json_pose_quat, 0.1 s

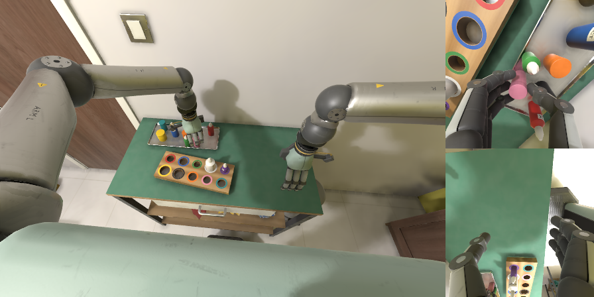R 415 -205 941, -1 0 -100, -100 0 1, 105, tips 0 -62 145, 23 60 147, 0 60 147, -23 60 147. L 593 178 861, 0 -1 -100, 91 41 0, 26, tips 0 21 144, 23 -15 145, 0 -23 147, -23 -14 145. Base. Head 5 56. Camera 127 6 1492, 55 5 -83, 9 -100 0
{"right": {"position": [0.415, -0.205, 0.941], "rotation": [0.006, 0.708, -0.707, -0.005], "gripper": 0.105, "thumb": [0.000, -0.062, 0.145], "index": [0.023, 0.060, 0.147], "middle": [0.000, 0.060, 0.147], "ring": [-0.023, 0.060, 0.147]}, "left": {"position": [0.593, 0.178, 0.861], "rotation": [0.005, 0.543, 0.840, -0.005], "gripper": 0.026, "thumb": [0.000, 0.021, 0.144], "index": [0.023, -0.015, 0.145], "middle": [0.000, -0.023, 0.147], "ring": [-0.023, -0.014, 0.145]}, "base": [0.000, 0.000, 0.000], "head": [0.088, 0.977]}

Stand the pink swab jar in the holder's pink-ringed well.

{"right": {"gripper": 0.106}, "left": {"position": [0.593, 0.178, 0.872], "gripper": 0.011, "thumb": [0.000, 0.015, 0.142], "middle": [0.000, -0.014, 0.145], "ring": [-0.023, -0.015, 0.146]}}
